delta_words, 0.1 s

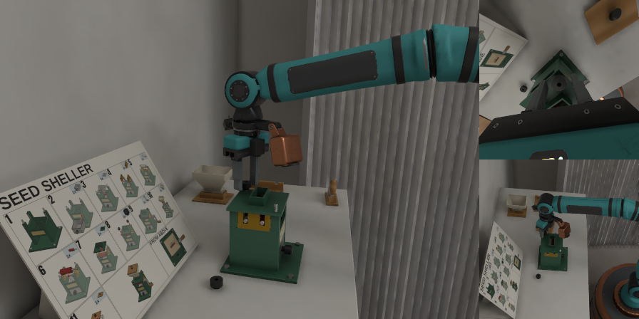R 17 277 832, 0 100 0, 70 0 71, 45. Camera 446, 0 25 97, 100 -1 0

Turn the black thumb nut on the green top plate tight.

R left 1 close 40
